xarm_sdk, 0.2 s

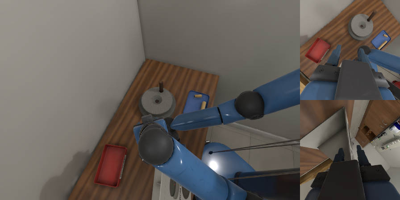R 430 123 122, -46 68 -56, -86 -19 47, 42. L 600 30 367, 32 -45 -84, -81 -58 0, 56. Base. Camera 498 185 861, 23 -44 -87, -94 -34 -8
right.set_servo_cartesian([430.3, 122.8, 122.4, 140.1, 42.7, -106.9])
right.set_gripper_position(379)
left.set_servo_cartesian([600.5, 30.4, 366.9, 179.7, -33.2, -54.3])
left.set_gripper_position(506)
base.move(0.0, 0.0, 0.0)

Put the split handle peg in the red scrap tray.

right.set_servo_cartesian([443.6, 103.8, 137.5, 140.1, 42.7, -106.9])
left.set_servo_cartesian([600.5, 30.2, 366.9, 179.7, -33.2, -54.3])
